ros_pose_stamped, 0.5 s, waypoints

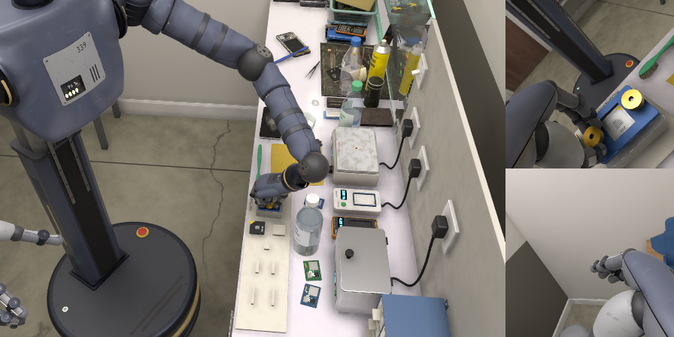R 460 -372 500, 76 36 -54, 45 -89 3, 96, tips 15 -12 123, 21 106 124, 4 106 125, -13 107 122, -28 104 102. L 473 216 55, 0 0 -100, 97 25 0, 17, tips 17 -31 124, 24 -62 125, 6 -63 125, -10 -43 56, -22 -42 51. Base. Camera 896 -499 1097, -38 56 -74, 83 56 1
right_pose: {position: {x: 0.4597, y: -0.3717, z: 0.4997}, orientation: {x: -0.852, y: -0.210, z: -0.470, w: 0.097}}
right_gripper: {position: 0.0960}
right_thumb: {thumb_x: 0.0149, thumb_y: -0.0120, thumb_z: 0.1231}
right_index: {index_x: 0.0211, index_y: 0.1056, index_z: 0.1242}
right_middle: {middle_x: 0.0039, middle_y: 0.1063, middle_z: 0.1253}
right_ring: {ring_x: -0.0125, ring_y: 0.1067, ring_z: 0.1216}
right_little: {little_x: -0.0281, little_y: 0.1044, little_z: 0.1022}
left_pose: {position: {x: 0.4725, y: 0.2162, z: 0.0554}, orientation: {x: -0.613, y: -0.790, z: -0.001, w: 0.002}}
left_gripper: {position: 0.0168}
left_thumb: {thumb_x: 0.0165, thumb_y: -0.0307, thumb_z: 0.1240}
left_index: {index_x: 0.0240, index_y: -0.0618, index_z: 0.1254}
left_middle: {middle_x: 0.0064, middle_y: -0.0632, middle_z: 0.1249}
left_ring: {ring_x: -0.0102, ring_y: -0.0425, ring_z: 0.0562}
left_little: {little_x: -0.0218, little_y: -0.0416, little_z: 0.0511}
base: {forward: 0.0000, left: 0.0000, turn_left: 0.000}

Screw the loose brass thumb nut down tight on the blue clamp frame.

right_pose: {position: {x: 0.4597, y: -0.3719, z: 0.4996}, orientation: {x: -0.852, y: -0.210, z: -0.470, w: 0.097}}
left_pose: {position: {x: 0.4716, y: 0.2154, z: 0.0554}, orientation: {x: -0.300, y: -0.954, z: 0.000, w: 0.000}}
left_gripper: {position: 0.0243}
left_thumb: {thumb_x: 0.0168, thumb_y: -0.0276, thumb_z: 0.1242}
left_index: {index_x: 0.0235, index_y: -0.0657, index_z: 0.1254}
left_middle: {middle_x: 0.0068, middle_y: -0.0667, middle_z: 0.1250}
left_ring: {ring_x: -0.0104, ring_y: -0.0428, ring_z: 0.0561}
left_little: {little_x: -0.0214, little_y: -0.0416, little_z: 0.0510}
base: {forward: 0.0000, left: 0.0002, turn_left: 0.000}
